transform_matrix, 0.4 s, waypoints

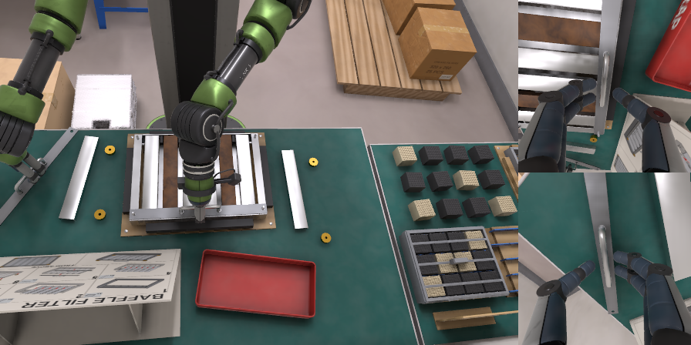R 353 -406 32, 0 0 -100, 50 87 0, 26, tips 0 -22 145, 12 21 146, -12 21 146. L 475 4 92, -1 0 -100, 100 1 -1, 23, tips 0 20 146, 12 -20 147, -12 -20 147. Base. Camera 787 3 877, -44 16 -88, 9 99 14
right matrix: -0.867 0.498 0.004 0.353 0.498 0.867 0.003 -0.406 -0.002 0.005 -1.000 0.032; gripper: 0.026; thumb: 0.000 -0.022 0.145; index: 0.012 0.021 0.146; middle: -0.012 0.021 0.146
left matrix: -0.010 1.000 -0.008 0.475 1.000 0.010 -0.002 0.004 -0.002 -0.008 -1.000 0.092; gripper: 0.023; thumb: 0.000 0.020 0.146; index: 0.012 -0.020 0.147; middle: -0.012 -0.020 0.147
base: 0.000 0.000 0.000

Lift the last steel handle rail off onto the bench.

right matrix: -0.804 0.595 0.005 0.354 0.595 0.804 0.001 -0.399 -0.003 0.004 -1.000 0.093; gripper: 0.041; thumb: 0.000 -0.032 0.145; index: 0.012 0.031 0.146; middle: -0.012 0.031 0.146
left matrix: -0.010 1.000 -0.007 0.476 1.000 0.010 -0.002 0.003 -0.002 -0.007 -1.000 0.067; gripper: 0.014; thumb: 0.000 0.015 0.146; index: 0.012 -0.014 0.147; middle: -0.012 -0.015 0.147
